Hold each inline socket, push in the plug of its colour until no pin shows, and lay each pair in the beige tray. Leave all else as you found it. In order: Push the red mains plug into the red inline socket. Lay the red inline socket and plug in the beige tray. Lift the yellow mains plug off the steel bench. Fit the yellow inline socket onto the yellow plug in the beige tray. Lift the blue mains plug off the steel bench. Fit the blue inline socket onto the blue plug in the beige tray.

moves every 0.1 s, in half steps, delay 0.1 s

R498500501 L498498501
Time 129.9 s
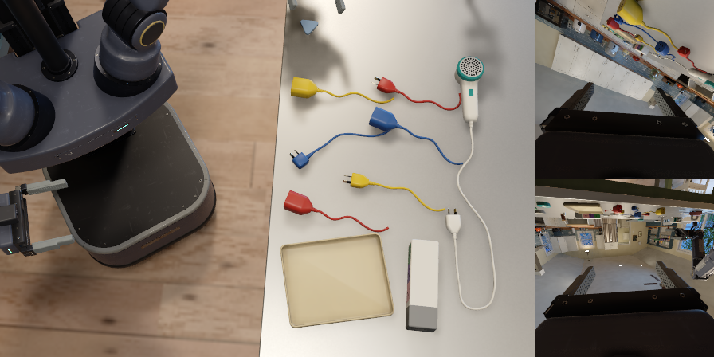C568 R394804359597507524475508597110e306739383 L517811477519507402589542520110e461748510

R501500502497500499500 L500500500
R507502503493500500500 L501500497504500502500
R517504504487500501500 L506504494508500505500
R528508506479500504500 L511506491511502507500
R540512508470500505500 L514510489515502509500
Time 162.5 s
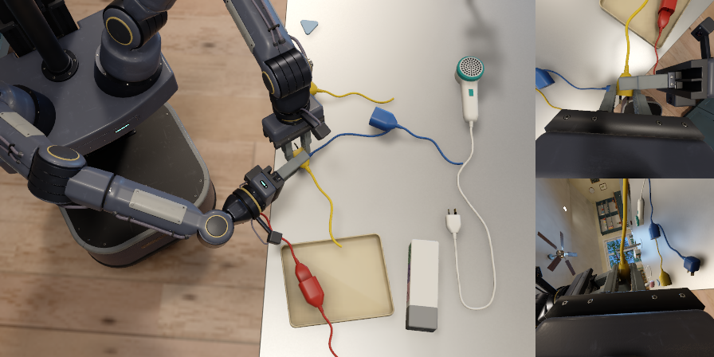C568 R508811389575506566485599508019e391788372 L504812390508597476416493446029e463739471

hold
hold
hold
L496498500
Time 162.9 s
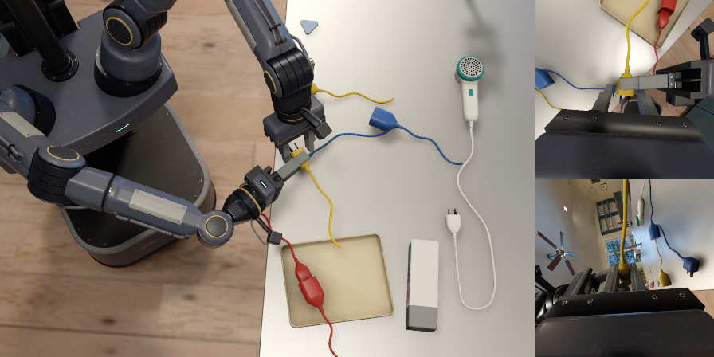C568 R508811389575506566486599508019e391788372 L504811390507597476416493446045e463740471

hold
L497494502
L495486503
L495472508
L493454511
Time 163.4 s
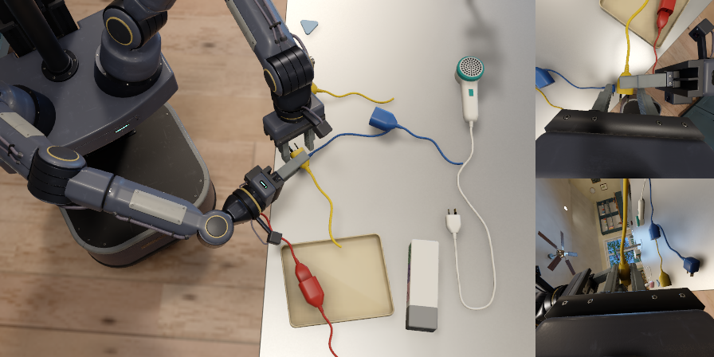C568 R508811389575505566486599508019e391788372 L504810390506597476416492446045e463739472

L492440517
R496498498 L492436521500498500500
R497500492498504501500 L494448532502492503500
R498502485495510503500 L494476544505488508500
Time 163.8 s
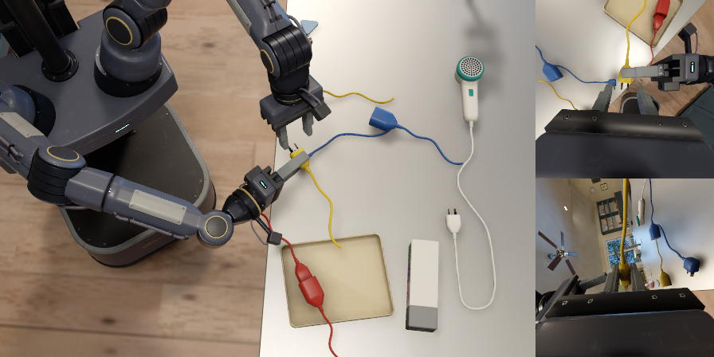C568 R508811388575505566486599508019e391788372 L503798394507597476417492445045e459737474

R498502478492514503500 L497508556509480514500
R500502469490518504500 L499536567511474517500
R501504464489520505500e489474497 L502554574512470519500
R502504461489522505500e488472500 L502562579512468519500
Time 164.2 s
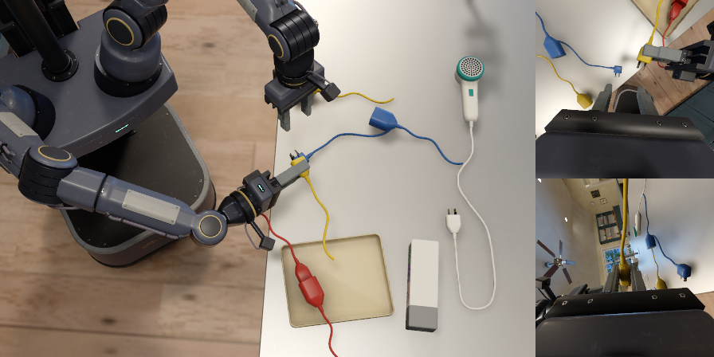C568 R508812383582511557484599504019e388785370 L504802406500599483427488432045e456735478

R501506464489520505500 L501560577512470519503
R500506462490522506500 L501562577514468519500
R500504462489522505500 L503560576516470518512
R501504460489522505500 L502560579517468515500
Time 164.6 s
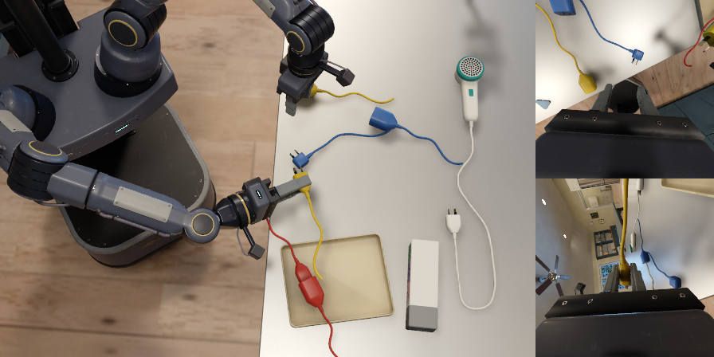C568 R509814375588518543480598499019e385779370 L505815421490599491446487417050e456736480

R501504460489522505500 L501562580517468515509
R500504462488520507500 L501562577517468515500
R499504465490520506500 L502558574518470514500
R499504468492518505500 L503550564516474511500
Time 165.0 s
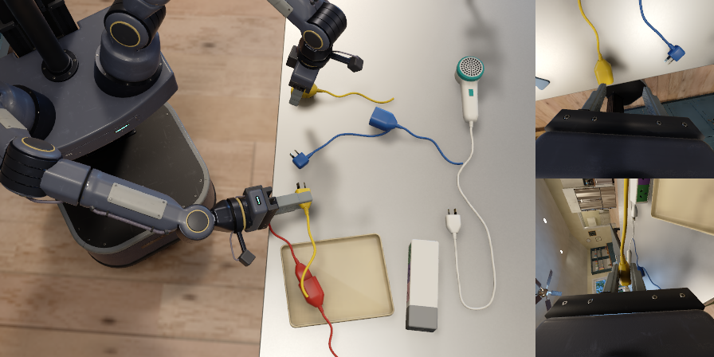C568 R510815367593525528476597495019e383775370 L506828437479598499468492406066e459738481

R497504473493514504500 L500538552513480509500
R498500482494510501500 L499526536509486506500
R497498492496506500500 L498512520
L498504508503498501500
